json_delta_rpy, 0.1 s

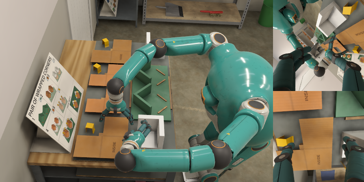R 606 22 100, -2 -3 -100, -98 17 1, 126, tips 0 -75 146, 12 74 147, -12 74 147. L 537 221 282, -33 -84 -43, 76 3 -65, 43, tips 0 33 145, 12 -27 146, -12 -27 146. Base. Camera 687 930 1228, -13 -69 -71, -99 15 4

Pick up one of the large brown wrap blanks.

{"right": {"position": {"x": -0.1, "y": -0.5, "z": -0.6}}, "left": {"position": {"x": -1.9, "y": 1.2, "z": -0.6}, "rotation": {"roll": -1.2, "pitch": 8.0, "yaw": 1.9}, "grip": 0.25, "thumb": {"thumb_x": 0.0, "thumb_y": -11.2, "thumb_z": -2.7}, "index": {"index_x": 0.0, "index_y": 7.9, "index_z": -1.8}, "middle": {"middle_x": 0.0, "middle_y": 7.9, "middle_z": -1.8}}}
